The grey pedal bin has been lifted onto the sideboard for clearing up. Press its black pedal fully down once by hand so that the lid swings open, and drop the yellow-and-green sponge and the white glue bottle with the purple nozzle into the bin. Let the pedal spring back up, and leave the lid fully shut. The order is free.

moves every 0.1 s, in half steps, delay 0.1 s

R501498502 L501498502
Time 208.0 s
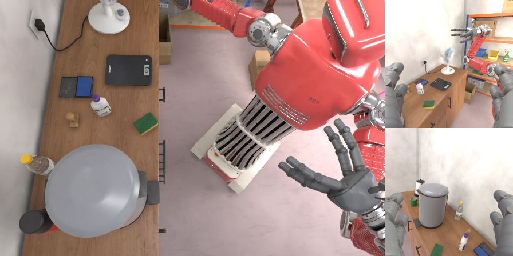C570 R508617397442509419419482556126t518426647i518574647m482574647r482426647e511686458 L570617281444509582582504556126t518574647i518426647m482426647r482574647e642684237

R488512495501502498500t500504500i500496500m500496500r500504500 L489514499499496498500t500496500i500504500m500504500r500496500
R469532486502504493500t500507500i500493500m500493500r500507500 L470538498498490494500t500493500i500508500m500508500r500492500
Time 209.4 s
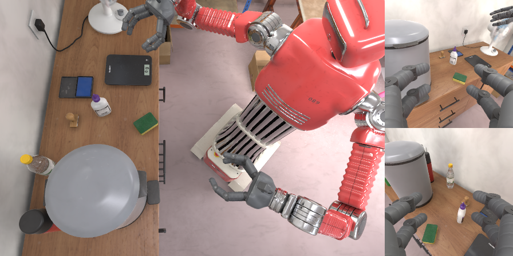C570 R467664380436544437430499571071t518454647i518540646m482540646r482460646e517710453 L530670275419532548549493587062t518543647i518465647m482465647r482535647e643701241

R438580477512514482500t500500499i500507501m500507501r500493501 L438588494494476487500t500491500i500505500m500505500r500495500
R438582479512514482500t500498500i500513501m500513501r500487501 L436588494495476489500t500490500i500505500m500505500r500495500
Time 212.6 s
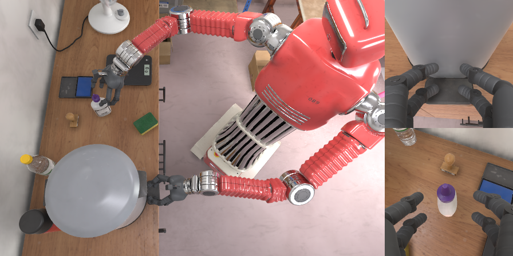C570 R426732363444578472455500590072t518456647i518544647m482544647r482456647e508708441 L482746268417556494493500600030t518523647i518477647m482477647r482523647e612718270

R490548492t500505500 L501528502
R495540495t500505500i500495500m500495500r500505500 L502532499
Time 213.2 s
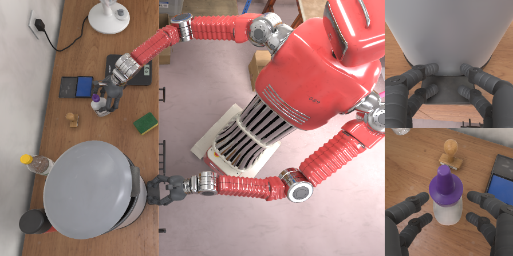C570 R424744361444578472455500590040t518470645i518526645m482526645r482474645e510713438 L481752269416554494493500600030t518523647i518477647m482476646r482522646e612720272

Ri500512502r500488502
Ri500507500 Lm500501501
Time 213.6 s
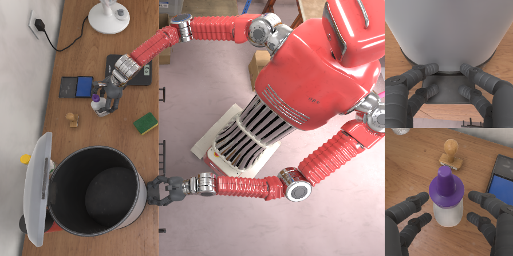C570 R424744361444578472455500590057t518464647i518537647m482536647r482463647e510713438 L481755269417555494493500600030t518523647i518477647m482477646r482523646e612720272

hold
hold
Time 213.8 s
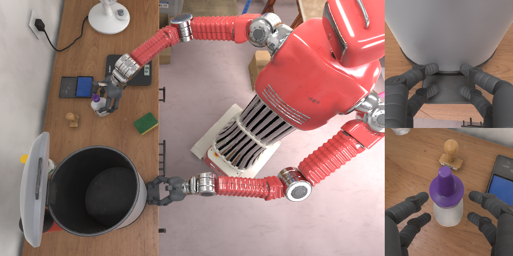C570 R424744361444578472455500590058t518463647i518537647m482537647r482463647e509713438 L481755269417555494493500600030t518523647i518477647m482477647r482523646e612720272

R498500499
hold
hold
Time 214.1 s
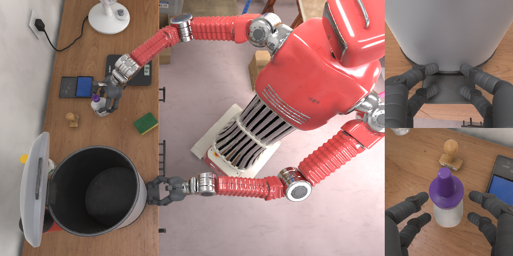C570 R424744361444578472456500590058t518463647i518537647m482537647r482463647e509713438 L481755269417555494493501600030t518523647i518477647m482477647r482523646e612720272

Rt500501500
Rt500504500i500496500m500496500r500504500 Lr500501501
Rt500505500i500495500m500495500r500505500
Rt500505500i500495500m500495500r500505500
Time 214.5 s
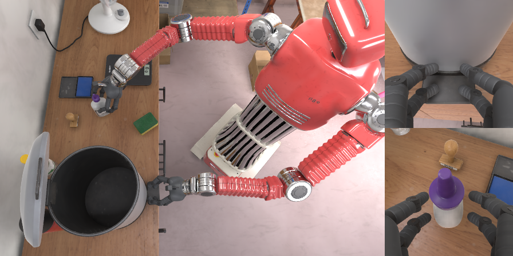C570 R424744361444578472456500590054t518466647i518535647m482535647r482465647e509713438 L481755269417555494493500600030t518523647i518477647m482477647r482523647e612720272

Rt500505500i500495500m500495500r500505500 Lr500502501
Rt500505500i500495500m500495500r500505500
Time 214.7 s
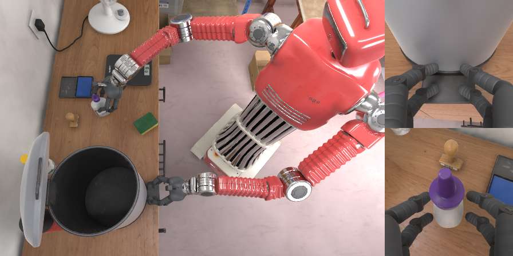C570 R424744361444578472456500590048t518469647i518532647m482532647r482468647e509713438 L481755269417555494493500600030t518523647i518477647m482477647r482523647e612720272

Rt500506500i500495500m500495500r500505500
Rt500506500i500495500m500495500r500505500 Lm500499500
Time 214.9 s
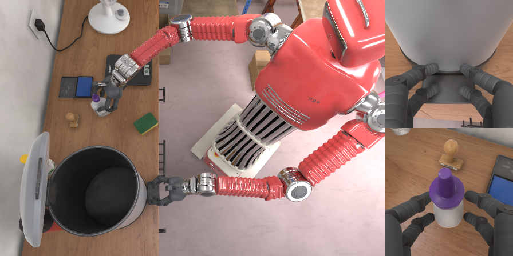C570 R424744361444578472455500590042t518472647i518529647m482529647r482471647e509713438 L481755269417555494493500600030t518523647i518477647m482477647r482523647e612720272

Rt500500499i500495500m500495500r500505500
Rt500499500i500499500m500495500r500505500
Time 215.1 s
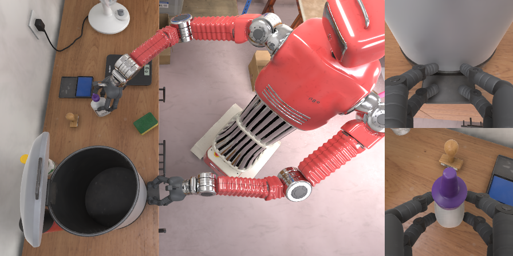C570 R424744361444578472455500590038t518474647i518528647m482527647r482474647e509713438 L481755269417555494493500600030t518523647i518477647m482477647r482523647e612720272

Rm500499500r500502500
Rt500509498i500491498m500492498r500509497
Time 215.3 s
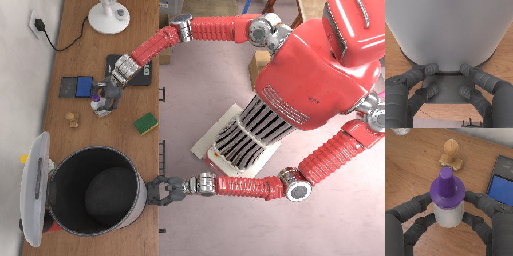C570 R424744361444578472455500590039t518472647i518527647m482525647r482475647e509713438 L481755269417555494493500600030t518523647i518477647m482477647r482522647e612720272

Rt500515496i500482495m500483495r500518494
Rt500516495i500479493m500480493r500520493 Lr500503501
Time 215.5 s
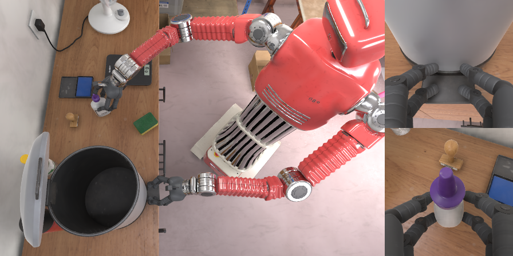C570 R424744361444578472455500590036t518474647i518526647m482525647r482476646e509713438 L481755269417555494493500600030t518523647i518477647m482477647r482522647e612720272

Ri500479493
R501486502
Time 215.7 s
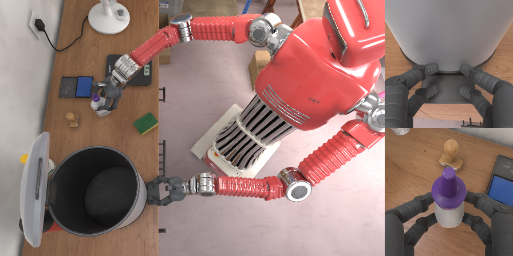C570 R424745361444578472455500590034t518475646i518525646m482524646r482477646e509713438 L481755269417555494493500600030t518523647i518477647m482477646r482522647e612720272

R501466502
R499448502t500515495i500479493m500480493r500520493 Lm500500501
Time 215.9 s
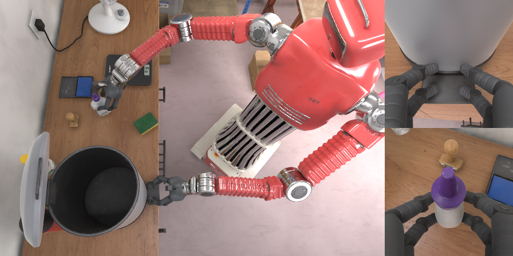C570 R424742361444578472455500590034t518475646i518525646m482524646r482477646e509712438 L481755269417555494493500600030t518523647i518477647m482477646r482522647e612720272

R499442504t500517495i500477492m500478492r500522492
R499448504
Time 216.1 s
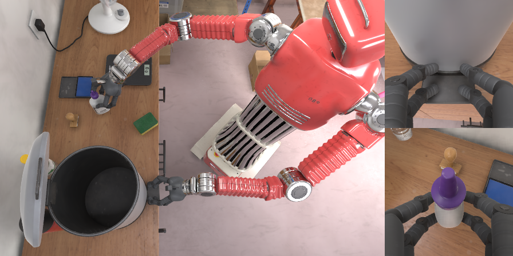C570 R424736361444578472455500590034t518476646i518525646m482524646r482477646e508709439 L481755269417555494493500600030t518523647i518477647m482477647r482523647e612720272

R499458504 Lr500503501
R501474502t500516494i500476491 Lm500499500
